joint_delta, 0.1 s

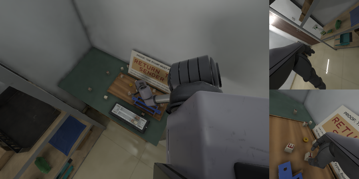R joints -34 16 86 -35 -49 104, 188 -475 830, 3 -4 -100, 32 -95 4, 14, tips 15 26 125, 22 67 126, 5 44 74, -11 40 66, -27 38 59. L joints -34 4 123 146 57 -149, 277 281 932, -1 34 -94, -92 -37 -12, 96, tips 15 12 123, 26 -105 124, 5 -106 125, -16 -106 122, -40 -102 103. Torso joints 661. Base. Head -83 66. Camera 167 -59 1751, 5 -40 -91, -99 -12 0

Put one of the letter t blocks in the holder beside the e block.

R512495472488515510492t500506500i499494500m500500500r500500500l500500500 Lt500500500r500500500 B500500500
